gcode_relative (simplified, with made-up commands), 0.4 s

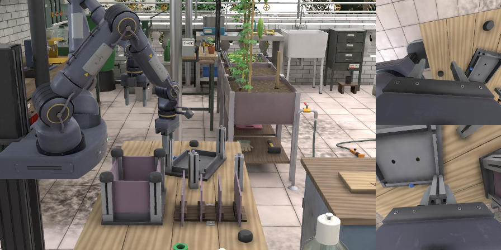R 412 -16 96, 0 0 -100, -37 -93 0, 30. L 270 241 206, 0 0 -100, 97 -26 0, 66. Base. Camera 487 -1600 673, 0 96 -29, 100 0 0

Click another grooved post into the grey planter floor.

T1 G91 G1 X1.6 Y0.9 Z15.3 A0.0 B0.0 C0.0 S0.0
T2 G91 G1 X1.6 Y0.4 Z-0.6
